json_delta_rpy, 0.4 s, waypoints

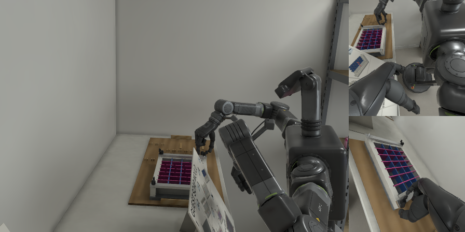R 444 -284 95, 1 0 -100, 71 71 1, 29, tips 15 17 124, 15 77 126, 6 44 72, -10 41 63, -22 39 57. L 177 262 201, -58 5 -82, -35 89 30, 96, tips 15 12 123, 21 -106 124, 4 -106 125, -13 -107 122, -28 -104 102. Base. Camera 201 1240 659, 24 -94 -25, -97 -26 4

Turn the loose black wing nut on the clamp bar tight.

{"right": {"position": {"x": -0.3, "y": 0.1, "z": 14.6}, "thumb": {"thumb_x": 0.1, "thumb_y": -0.4, "thumb_z": 0.0}, "index": {"index_x": 0.0, "index_y": -0.2, "index_z": 0.0}, "middle": {"middle_x": 0.0, "middle_y": 0.1, "middle_z": 1.3}, "ring": {"ring_x": 0.0, "ring_y": -0.5, "ring_z": 2.7}, "little": {"little_x": 0.9, "little_y": 0.0, "little_z": 2.3}}, "left": {"position": {"x": 0.1, "y": -0.2, "z": 0.0}}, "base": {"forward": 0.1, "left": -0.1, "turn_left": 0.0}}
